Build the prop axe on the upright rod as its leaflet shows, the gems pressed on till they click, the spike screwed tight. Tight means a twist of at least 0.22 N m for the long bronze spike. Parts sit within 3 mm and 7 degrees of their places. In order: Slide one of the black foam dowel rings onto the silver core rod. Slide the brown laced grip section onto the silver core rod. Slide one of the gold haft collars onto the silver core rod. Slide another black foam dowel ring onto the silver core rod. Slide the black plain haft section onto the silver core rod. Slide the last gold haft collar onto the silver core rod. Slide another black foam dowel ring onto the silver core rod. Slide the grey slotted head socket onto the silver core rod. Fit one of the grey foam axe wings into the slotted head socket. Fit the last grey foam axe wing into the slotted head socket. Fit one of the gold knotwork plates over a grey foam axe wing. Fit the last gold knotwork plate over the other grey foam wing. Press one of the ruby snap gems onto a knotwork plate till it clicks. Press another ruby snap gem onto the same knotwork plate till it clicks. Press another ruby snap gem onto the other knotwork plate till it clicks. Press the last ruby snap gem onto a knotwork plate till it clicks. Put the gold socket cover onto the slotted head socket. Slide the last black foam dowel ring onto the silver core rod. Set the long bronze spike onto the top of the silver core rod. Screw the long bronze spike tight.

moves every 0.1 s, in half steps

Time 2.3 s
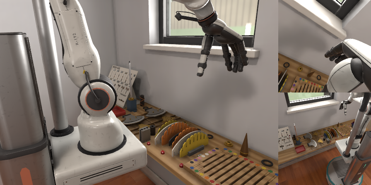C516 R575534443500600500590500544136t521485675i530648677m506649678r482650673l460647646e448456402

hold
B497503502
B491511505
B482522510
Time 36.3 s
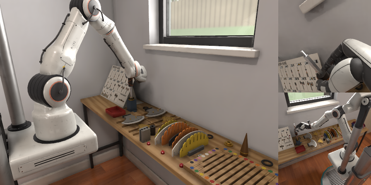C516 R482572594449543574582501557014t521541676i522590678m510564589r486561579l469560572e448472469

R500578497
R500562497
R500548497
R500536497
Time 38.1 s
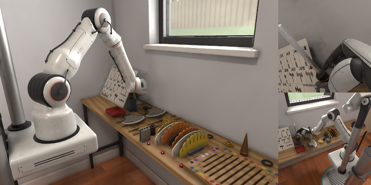C516 R482591594449543574583501556025t522534676i522597678m510563592r486560581l469559573e454482478

Ri500503500m499500509r500498505l502496506
R500496497i500501500m500500503r500496506l501498507
R500488497m500500503r500497505l500500505
R502478494m500500503
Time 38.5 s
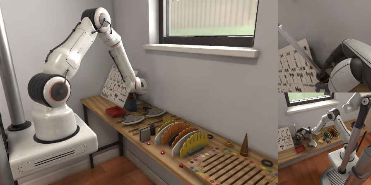C516 R482591594449543574583501556028t521532676i521601678m509563600r486555589l469556582e454482478

R511472478r500500502l501500502
R524474460m500500503r500501502
R533482447m500500503
R534490445r500501502l500500501
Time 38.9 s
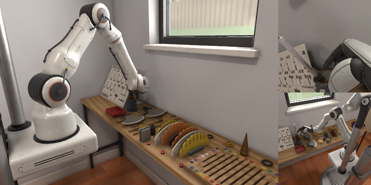C516 R485586588449543575583501556028t521532676i521601678m509562603r486556592l470556584e455478472

R527496457m500500502
R515496473
R506496487
hold
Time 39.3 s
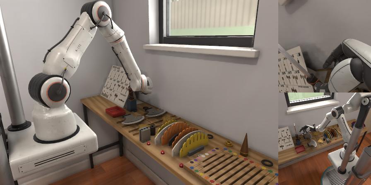C516 R490585580449543574583501556028t521532676i521601678m509562605r486556594l470556585e457477469

hold
hold
hold
R494494495
R486488488
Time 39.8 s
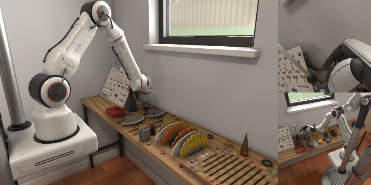C516 R490585580449543574583501556028t521532676i521601678m509562605r486556594l470556585e457476469

R474476481
R464466474
R452456467
R443450459
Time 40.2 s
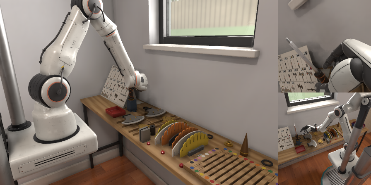C516 R481577574449543575583501556028t521532676i521601678m509562605r486556594l470556585e450469463

R439446458
R439446458
R448454463
R457464471
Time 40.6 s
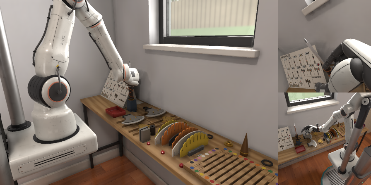C516 R469567565450543575583501555028t521532676i521601678m509562605r486556594l470556585e437460451

R470474479
R484484488
R494492495
hold
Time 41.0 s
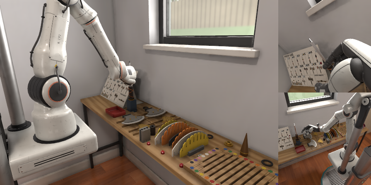C516 R466564563449543575583501556028t521532676i521601678m509562605r486556594l470556585e433458446

hold
hold
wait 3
R500498500
hold
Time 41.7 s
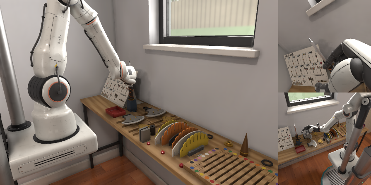C516 R466564564449543574583501556028t521532676i521601678m509562605r486556594l470556585e433458446

hold
hold
R500502497
R500512497e500514500
R500526497e498528499
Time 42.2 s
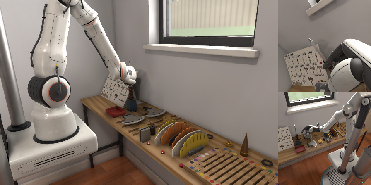C516 R466564564449543574583501556028t521532676i521601678m509562605r486556594l470556585e433459447

R500538497e500540500
R500546497e505544507
R500548497e505544507
R500546497e503542505
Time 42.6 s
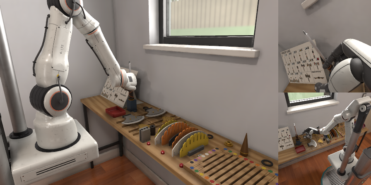C516 R466575564449543574583501556028t521532676i521601678m509562605r486556594l470556585e434468448

R500540497e502540501
R501534498e497538497
R500534500e497540497
R498538499e498542499
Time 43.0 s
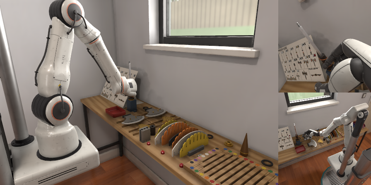C516 R466583564449543574583501556028t521532676i521601678m509562605r486556594l470556585e434478448

R500538497e498540499
R500540497e500540500
R500538497e500540500
R500530497e495538493
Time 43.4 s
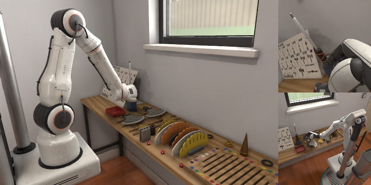C516 R466593564449543574583501556028t521532676i521601678m509562605r486556594l470556585e434487448

R500516497e491528489
hold
hold
hold
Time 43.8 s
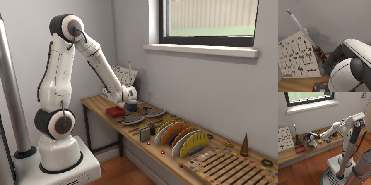C516 R466595564449543574583501556028t521532676i521601678m509562605r486556594l470556585e433490446

hold
hold
Rt500499501i500502501
Rt500490502i499512502
Rt500474503i499529502
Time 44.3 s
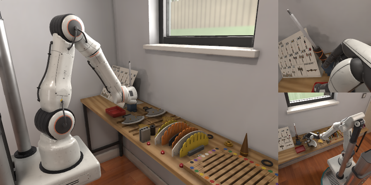C516 R466596564449543574583501556040t521525678i521610680m509562606r486556594l470556585e433490446

Rt500462499i500534499
Rt501469497i501528497
Rt500479496i501518496
Rt500490498
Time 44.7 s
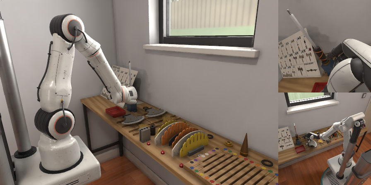C516 R466596564449543574583501556096t521486676i521645677m509562606r486556594l470556585e433490446

hold
hold
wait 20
R507500492498502499500t500509502i500495501
R519502484497504500500t500515502i500489501
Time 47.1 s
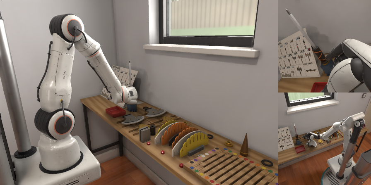C516 R467596563450544574583502555089t522490677i522639679m509562606r486556594l470556585e433490446

R535504472493506502500t500514501i500491500
R551508459489510501500t500510499i500494498
R565506446486512498500t500509499i500493499
R578504438483514498500t500511500i500489500
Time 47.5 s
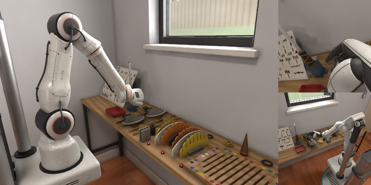C516 R477598555454549574587506550070t522505676i522629678m509562606r486556594l470556585e433489442

R586498434482516500500t500513500i500487500
R587496435482516500500t500512500i500488500
R586492437481516497500t500509497i500488492
R586490437481516497500t500508492i500488485
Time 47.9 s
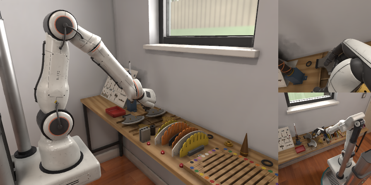C516 R499598539464559572592512536043t522521675i522609673m509562606r486556594l470556585e431488436

R587488435481516497500t501509484i502489481
R589488437481516497500t500506487i502490487
R588488438481518497500t500503491i502491494
R586488440481518497500t501507493i500497499
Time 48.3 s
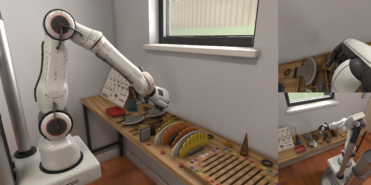C516 R518596524473569567596516522028t522530659i524595656m509562606r486556594l470556585e431487433

R589486440481518497500t501508496
R589488440481518497500t500502499i500498499m500500499r500501499l500500499
R588490441483518496500t500498499i500498500m499500500r500501500l501500500
R588492441483518496500t501500498i500498500
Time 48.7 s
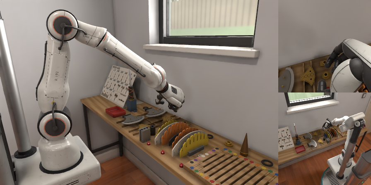C516 R538594510482577561598516508023t523534655i524594656m509562605r486557593l470556585e434488433

R589494440481518497500t501503499m500500501
R588496441481518497500
R588498441481520494500t501505499i501496499m500500498r499500498l500500498
R588502441481520494500t500502500i500499500m500501500r499500500l499500500
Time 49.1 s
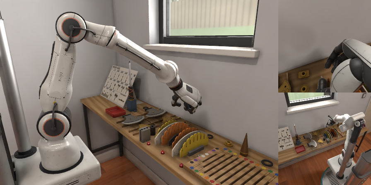C516 R558595496491585552599515492017t524538654i525592656m509562604r486557592l470556584e441490433

R586508440480520496500t500502499i500498499m500501500
R585514441480522496500t500504499i500496499m500500497r500500498l500500498
R585520444481522494500t500499500i500500501m500500501r500500501l501500500
R585526444481522494500t500500501i500502501
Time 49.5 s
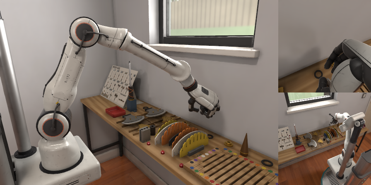C516 R578599483500591541596511475016t524540654i525592656m509562604r486557593l470556584e452494435

R582536444481524494500t500499501
R578544446481524494500
R572554451481522494500
R565560456483522496500
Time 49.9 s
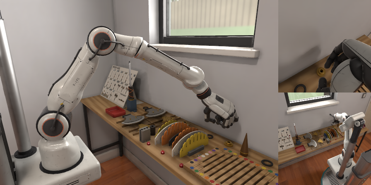C516 R593608472506595530592506461017t524540655i525593657m509562606r486557594l470556585e466502438

R553560464485520495500
R539554470487516494500
R524538481490512496500
R515522492493508496500
